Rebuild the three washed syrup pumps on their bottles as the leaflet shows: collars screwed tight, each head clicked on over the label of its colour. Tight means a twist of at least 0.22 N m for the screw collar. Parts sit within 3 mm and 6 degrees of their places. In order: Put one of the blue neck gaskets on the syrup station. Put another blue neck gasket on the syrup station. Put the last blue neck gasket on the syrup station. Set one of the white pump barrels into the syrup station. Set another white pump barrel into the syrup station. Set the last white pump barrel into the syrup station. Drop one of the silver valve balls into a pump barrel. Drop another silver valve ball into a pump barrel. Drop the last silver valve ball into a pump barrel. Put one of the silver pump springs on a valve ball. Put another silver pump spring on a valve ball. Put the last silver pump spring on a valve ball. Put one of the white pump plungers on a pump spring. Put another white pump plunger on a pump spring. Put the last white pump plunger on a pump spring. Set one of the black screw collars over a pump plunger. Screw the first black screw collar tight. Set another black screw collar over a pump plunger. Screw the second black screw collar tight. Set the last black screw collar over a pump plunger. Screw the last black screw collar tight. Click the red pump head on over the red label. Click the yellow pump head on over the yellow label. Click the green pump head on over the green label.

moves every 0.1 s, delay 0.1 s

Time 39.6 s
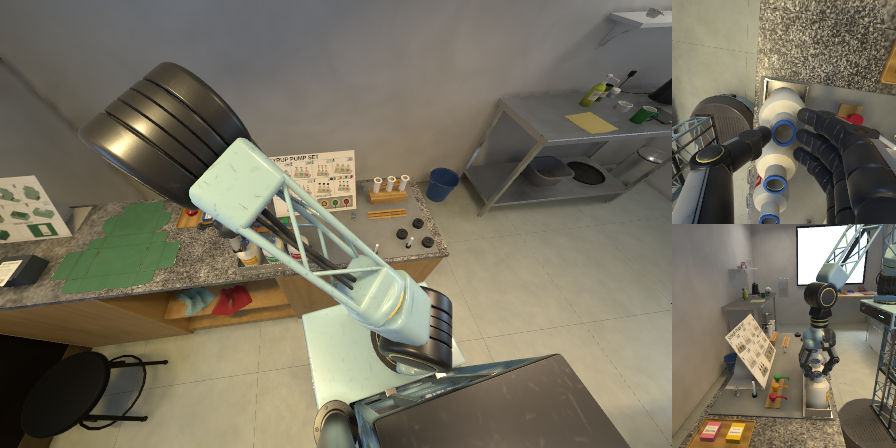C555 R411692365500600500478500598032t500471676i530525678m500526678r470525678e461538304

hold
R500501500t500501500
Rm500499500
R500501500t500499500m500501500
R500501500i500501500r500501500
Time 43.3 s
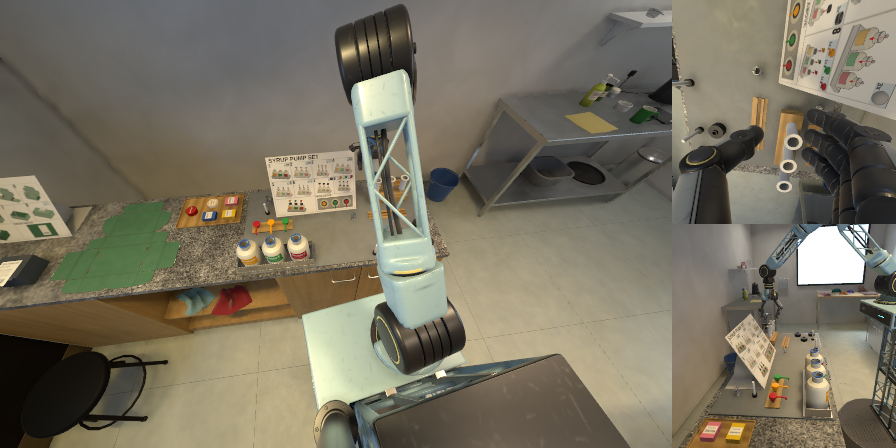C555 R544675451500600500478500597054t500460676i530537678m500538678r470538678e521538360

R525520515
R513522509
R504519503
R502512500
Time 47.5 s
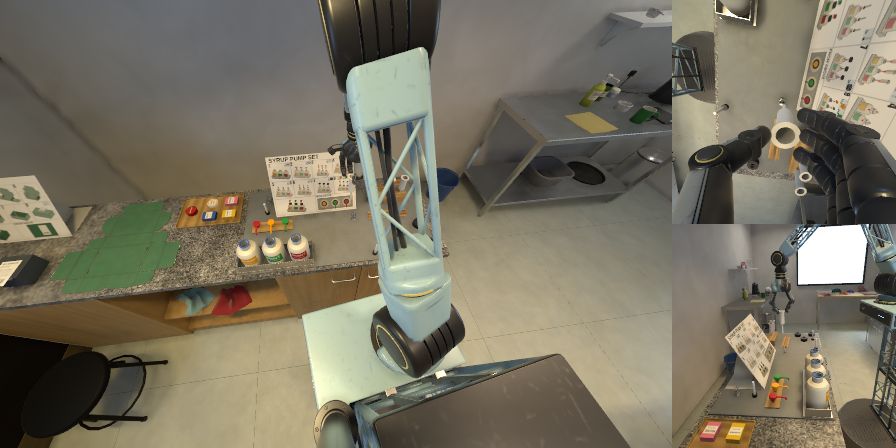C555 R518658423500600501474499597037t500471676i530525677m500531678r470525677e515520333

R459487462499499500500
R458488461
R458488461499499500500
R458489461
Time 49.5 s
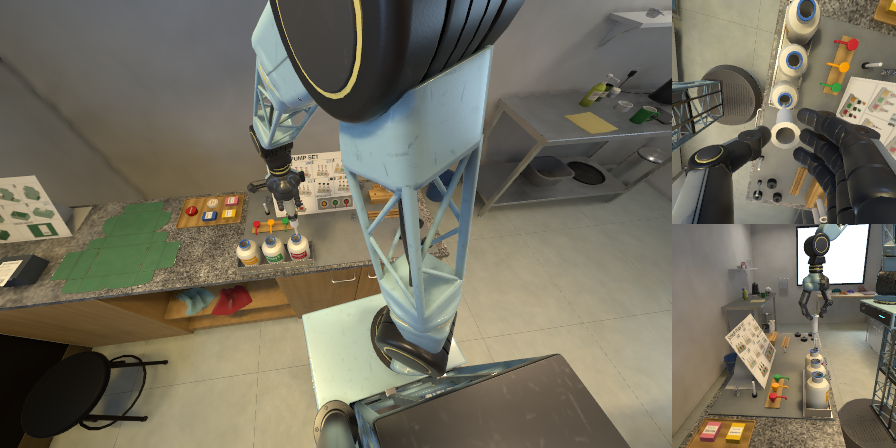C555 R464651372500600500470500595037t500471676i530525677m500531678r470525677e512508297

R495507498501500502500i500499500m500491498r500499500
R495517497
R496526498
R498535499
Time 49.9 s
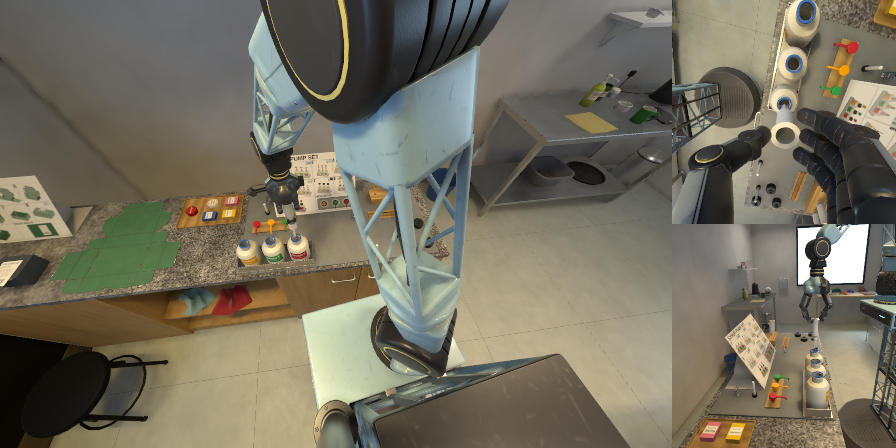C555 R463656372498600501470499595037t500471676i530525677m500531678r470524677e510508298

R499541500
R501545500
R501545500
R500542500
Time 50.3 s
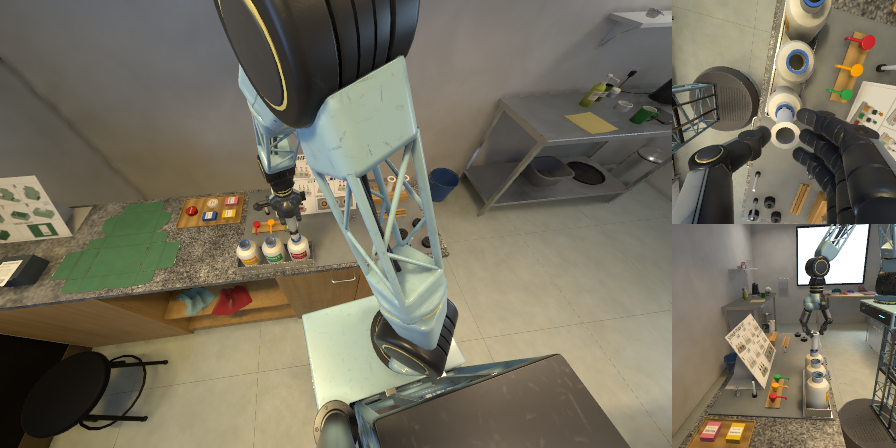C555 R462673371499600501470499595037t500471676i530524677m500531678r470524677e500514306

R500537499
R501529499
R501522500
R500516500
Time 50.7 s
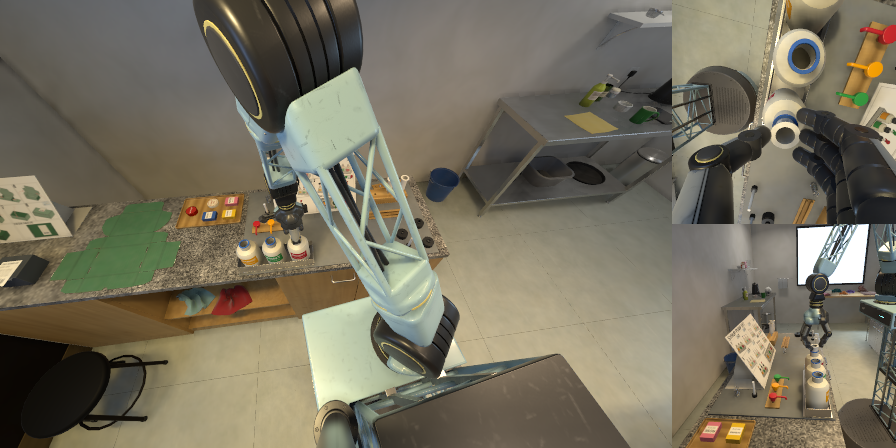C555 R462688371499600501470499595037t500471676i530524677m500531678r470524677e492521315

R500511500
R500505500
hold
hold
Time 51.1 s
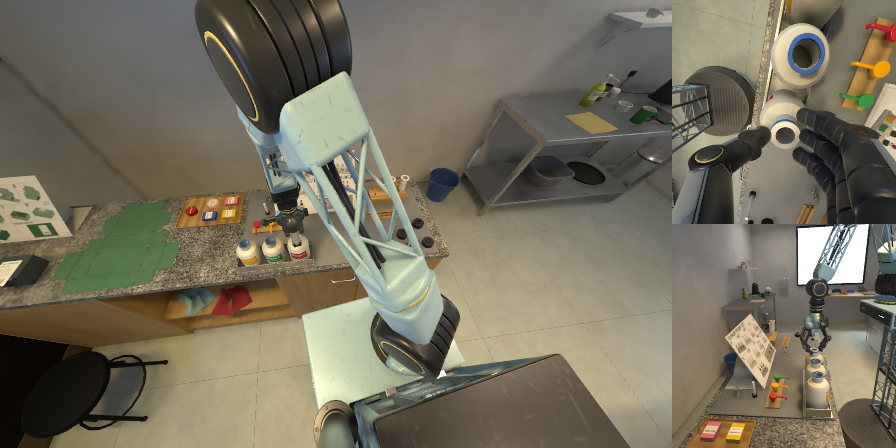C555 R462692371499600501470499595037t500471676i530524677m500531678r470524677e490523319

hold
R500501500t500503500m500495499
Rt500499500m500499500
Ri500501500m500501500r500501500
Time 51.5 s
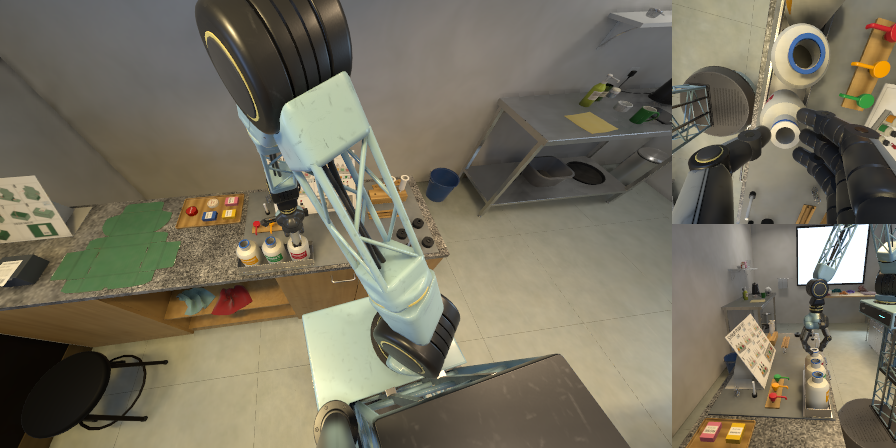C555 R462692371498600501470499595037t500470676i530524677m500531678r470524677e490523319

R500499500m500501500
R500494500t500499500i500502500m500501500r500502500
R502488501i500502500m500501500r500502500
R511485508t500495500i500506500m500505500r500506500
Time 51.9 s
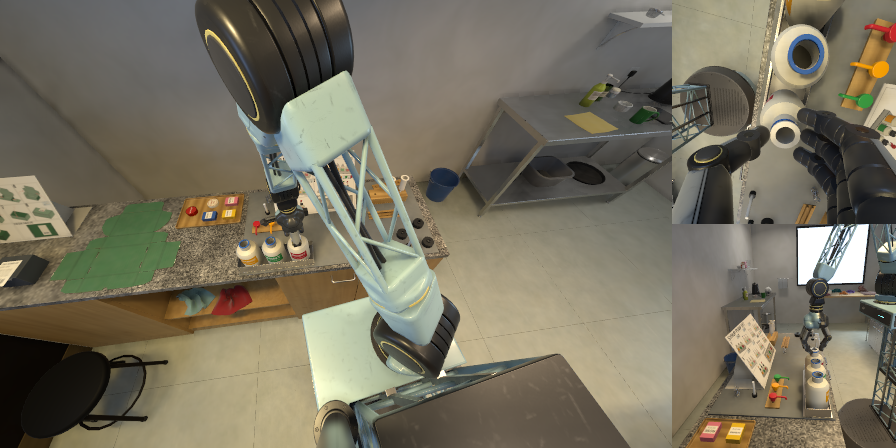C555 R462691371498600501470499595040t500469676i530526677m500532679r470525677e490523318

R523484518t500492500i500510501m500508500r500511501
R535487529t500492500i500510501m500506500e519495508
R544490535m500502500e520497514
R548492538m500499499r500503500
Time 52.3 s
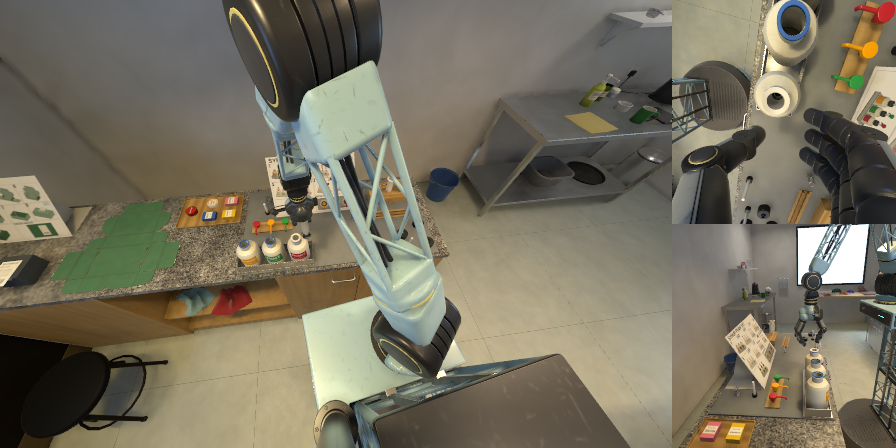C555 R473685380498600501470498595054t500462676i530535678m500539679r470535678e496520319

R549493539r500502500
R550495540i500501500
R550495540
R550496540
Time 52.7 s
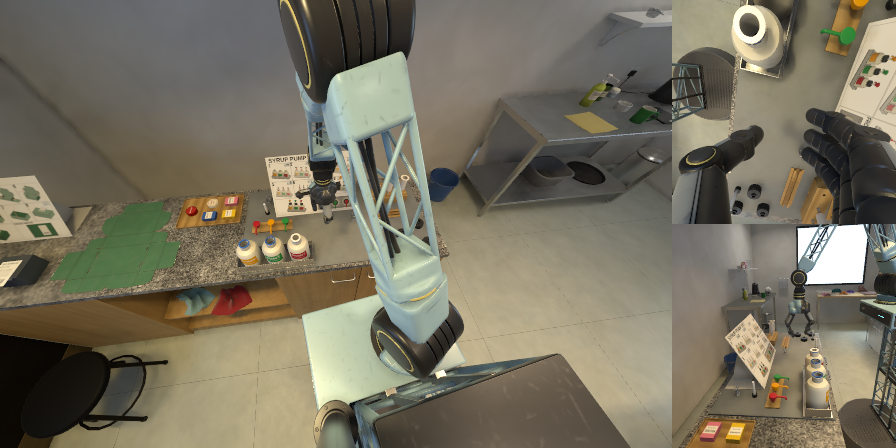C555 R494682397498600501469499595054t500460676i530537678m500537678r470537678e506520328

R550496540500500499500
R550497540
R550497540e516510524
R550497539
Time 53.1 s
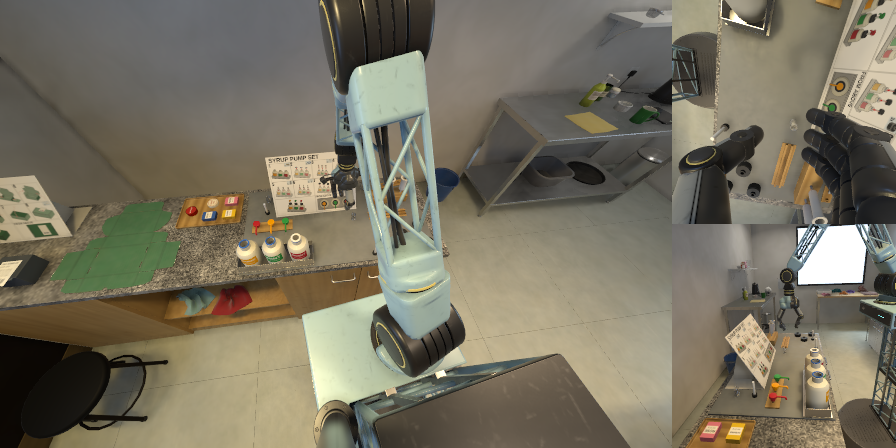C555 R515680414499600500469499595054t500460676i530537678m500537678r470537678e515523338

R549498539
R550498540
R550499540
R550499540
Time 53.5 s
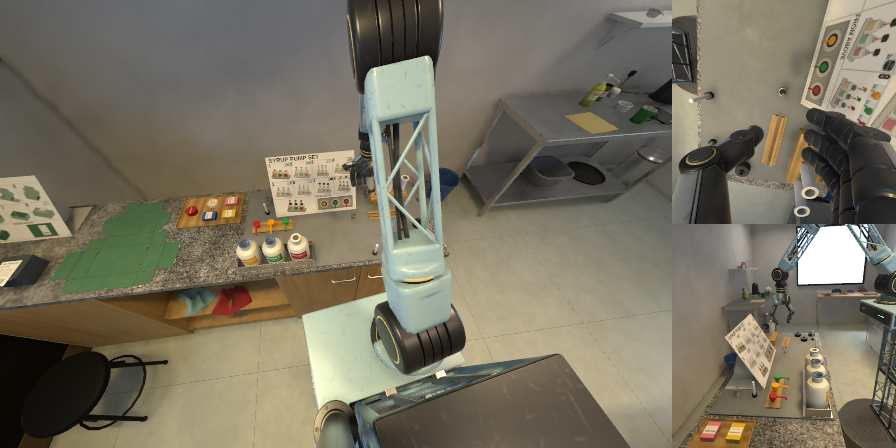C555 R536679431499600500469499595054t500460676i530537678m500537678r470537678e523528349

R549500540
R549501540500499499500e520521527
R548502538e519523527
R544502536e520523524
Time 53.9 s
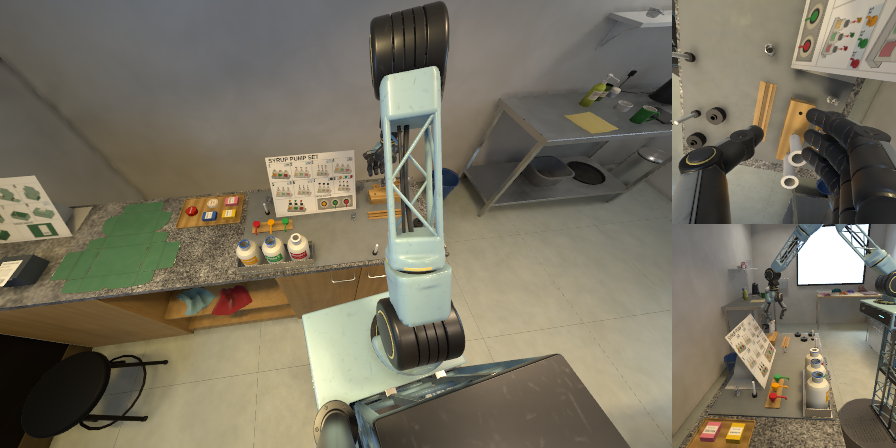C555 R557680448499600499469500595054t500460676i530537678m500537678r470537678e533536360

R540504531e520522521
R530508523e516519518
R520512516e511515514
R509513508
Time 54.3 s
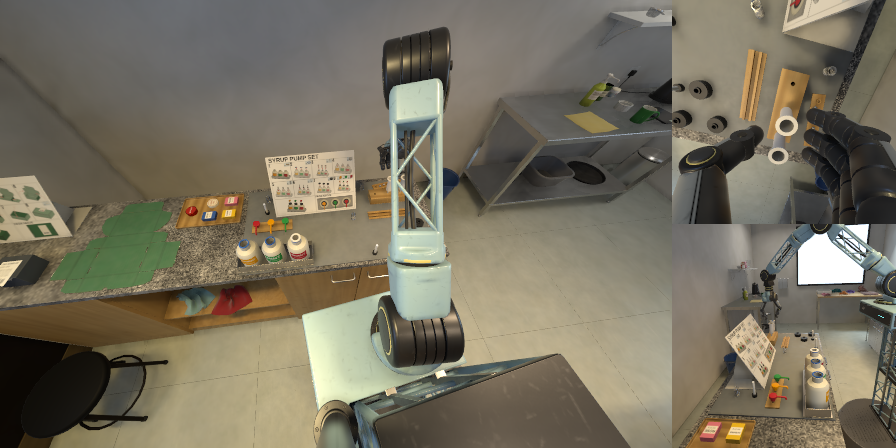C555 R571682460499600499469500595054t500460676i530537678m500537678r470537678e541546370

R503511502
hold
R499502499
hold
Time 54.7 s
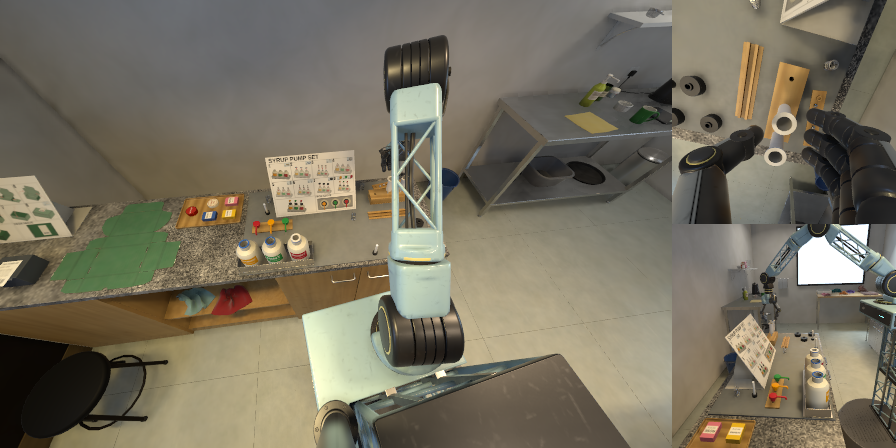C555 R573686461500600500469500595054t500460676i530537678m500537678r470537678e542549373

hold
hold
R500504500
R500510500
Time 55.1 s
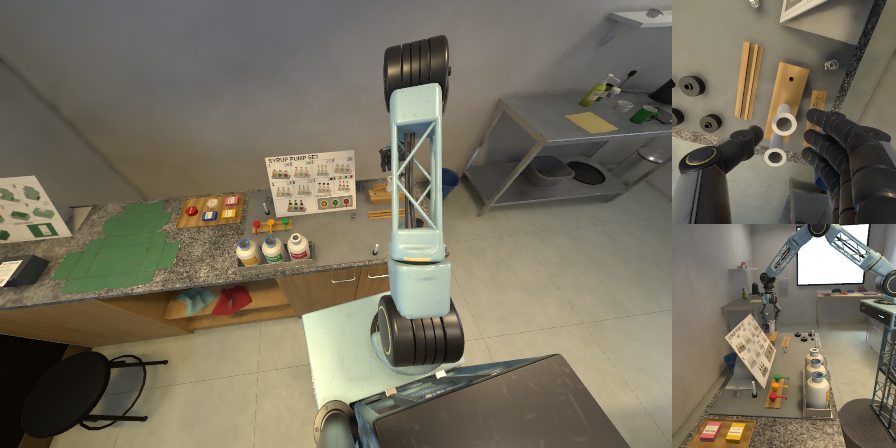C555 R573686461500600500469500595054t500460676i530537678m500537678r470537678e542549373

R500516500
R500519500
R500516500
R501511500
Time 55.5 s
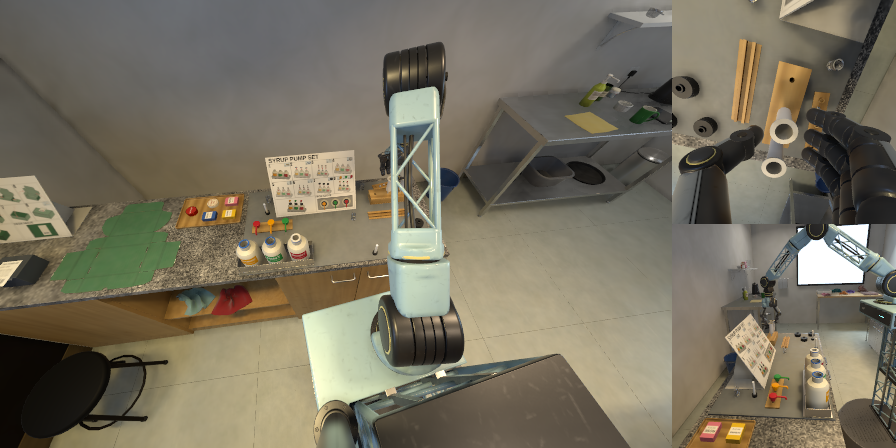C555 R573693461500600500469500595054t500460676i530537678m500537678r470537678e543552375

hold
hold
R500500500
hold
Rt500502500i500498500m500499500r500498500
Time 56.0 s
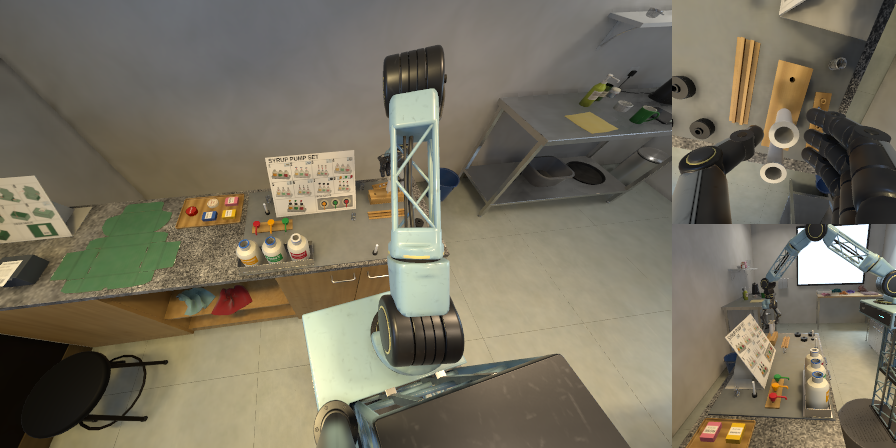C555 R573695461500600500469500595054t500460676i530537678m500537678r470537678e543553376

Rt500505500i500494500m500495500r500494500
Rt500509500i500491500m500492500r500491500
Rt500511500i500489500m500489500r500489500
Rt500505500i500495500m500495500r500495500
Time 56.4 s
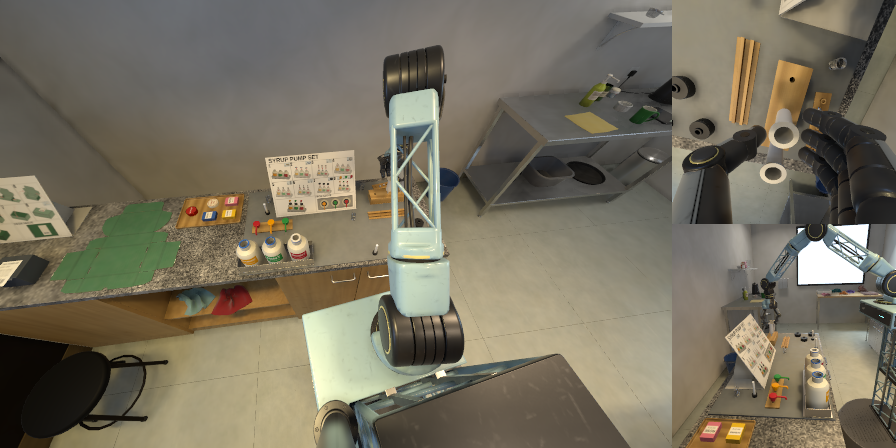C555 R573695461500600500469500595043t500466676i530531678m500532678r470531678e543554376

Rt500505500i500495500m500495500r500495500
Rt500502499i500500499m500499499r500500499
Rt500505498i500499499m500497499r500498499
R500499500t500506498i500499499m500496499
R500494500
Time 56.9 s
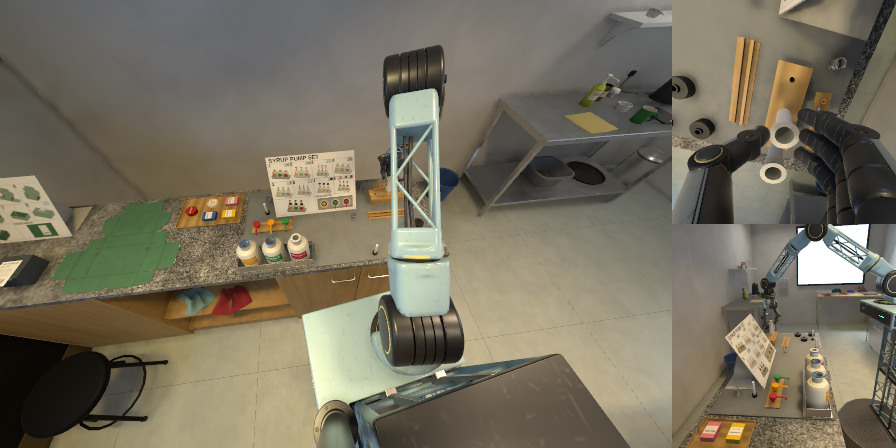C555 R573695461500600500469500595038t500469676i530526678m500530678r470526678e543554376

R500487500t500506499i500498500m500494499r500498500
R500477499t500505499
R499468499
R492460495t500505499i500498500m500492498r500499500
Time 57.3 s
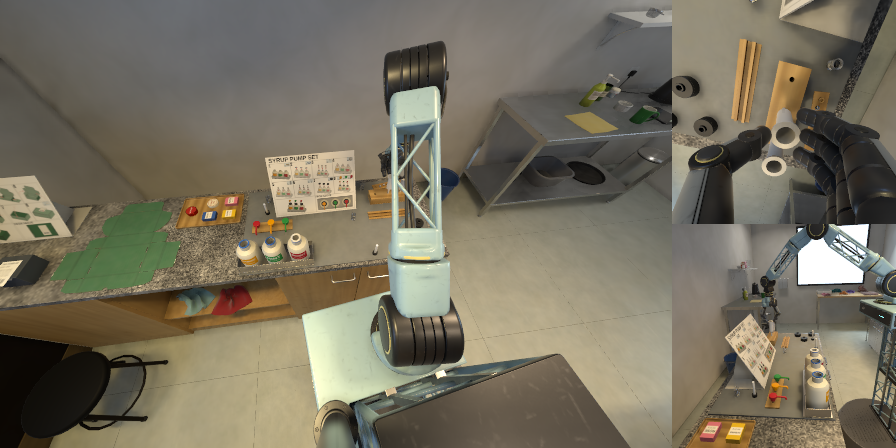C555 R573690461500600500469500595037t500471675i530524677m500531678r470524677e543551374

R483458488r500499500
R470464480
R460473473e475472471
R454480470499501500500
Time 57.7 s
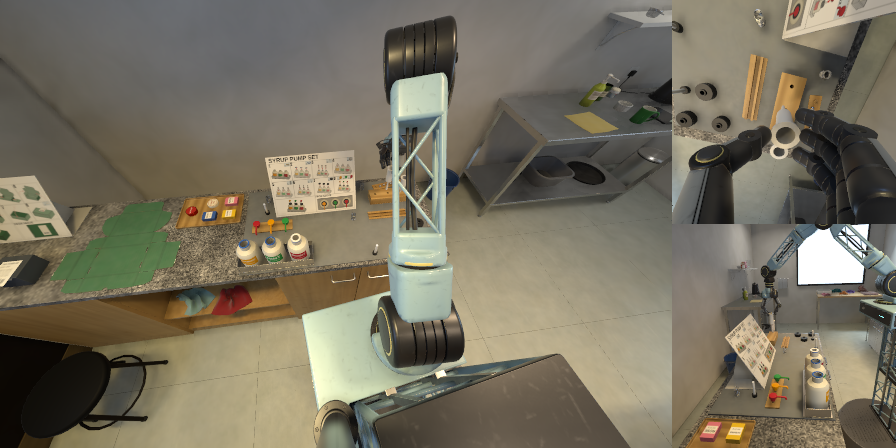C555 R567674456500600501469499595036t500471676i530523677m500531678r470523677e539540365

R453482469
R454484468
R454485468
R453487468
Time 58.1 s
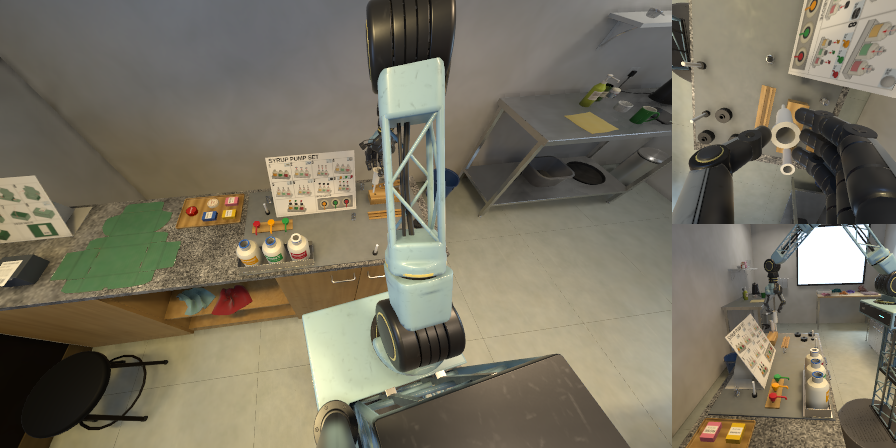C555 R547666443500600501470499595036t500471676i530522677m500531678r470523677e529529351

R452488468
R453488468499501500500
R452488468
R453489468
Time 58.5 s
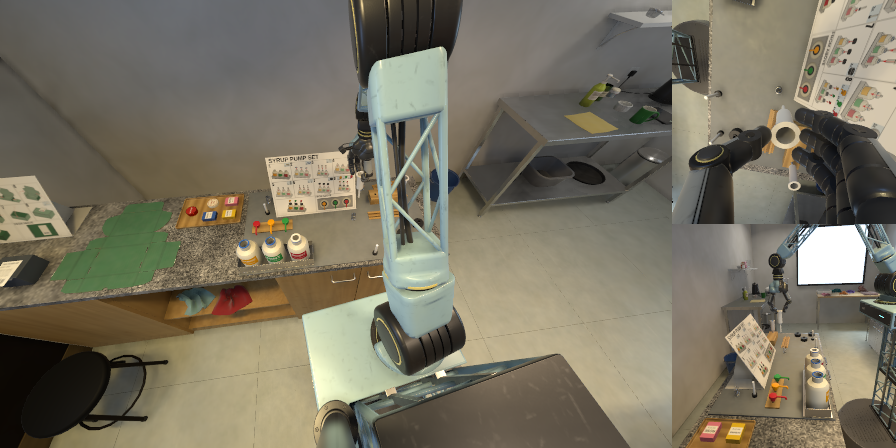C555 R527661430500600501470499595036t500471676i530522677m500531678r470523677e522521338

R453489468
R453490468e487490472
R452490468
R452491468
